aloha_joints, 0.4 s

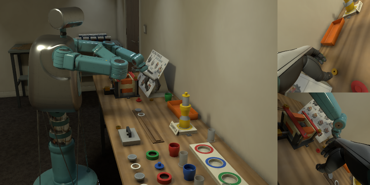R joints 88 25 -80 137 50 -101 87, 375 -30 182, 1 0 -100, 96 29 1, 35, tips 15 22 124, 21 72 125, 4 72 125. L joints 90 11 -96 68 65 -49 37, 622 -9 82, -1 0 -100, -87 50 1, 43, tips 15 -18 125, 21 -75 125, 4 -76 125. Torso joints 292. Base. Camera 135 -1804 699, 20 92 -32, 98 -22 -1
[1.573, 0.194, -1.672, 1.180, 1.126, -0.855, 0.639, 0.44, 0.015, -0.018, 0.125, 0.021, -0.075, 0.125, 0.004, -0.076, 0.125, 1.533, 0.430, -1.393, 2.396, 0.867, -1.767, 1.520, 0.37, 0.015, 0.022, 0.124, 0.021, 0.072, 0.125, 0.004, 0.072, 0.125, 0.292, 0.000, 0.000, 0.000]

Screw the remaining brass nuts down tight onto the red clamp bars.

[1.559, 0.186, -1.673, 1.161, 1.115, -0.844, 0.641, 0.44, 0.016, -0.018, 0.125, 0.021, -0.075, 0.125, 0.004, -0.075, 0.125, 1.533, 0.430, -1.393, 2.396, 0.867, -1.767, 1.519, 0.37, 0.015, 0.021, 0.124, 0.021, 0.072, 0.125, 0.004, 0.072, 0.125, 0.292, 0.000, 0.000, 0.000]
